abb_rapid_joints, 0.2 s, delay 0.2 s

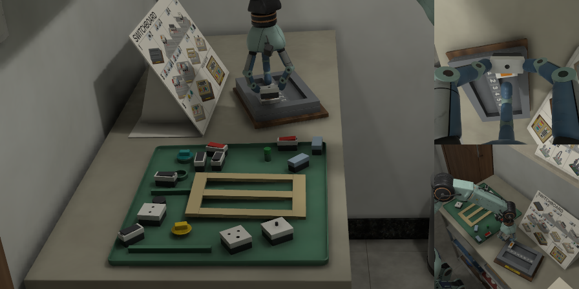R joints 35 29 92 6 53 -17, 423 -306 107, -1 1 -100, 93 -38 -1, 41, tips 0 -32 146, 28 18 147, -18 10 143. Torso joints 267. Base. Camera 293 1327 770, 15 -88 -45, -99 -12 -9
MoveAbsJ [35.4,29.4,91.6,6.2,53.1,-16.8], vmax, fine, tool0;
g_MoveTo 40.9;
Set_thumb [0.0,-31.9,146.4];
Set_index [28.1,17.6,146.6];
Set_middle [-17.5,10.3,143.1];
Set_torso [266.9];
Set_base [0.0,0.0,0.0];

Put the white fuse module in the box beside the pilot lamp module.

MoveAbsJ [39.5,37.5,79.4,6.0,57.1,-30.4], vmax, fine, tool0;
g_MoveTo 25.6;
Set_thumb [0.0,-23.2,144.1];
Set_index [20.1,6.2,143.3];
Set_middle [-17.7,10.2,143.0];
Set_base [0.1,-0.1,0.0];
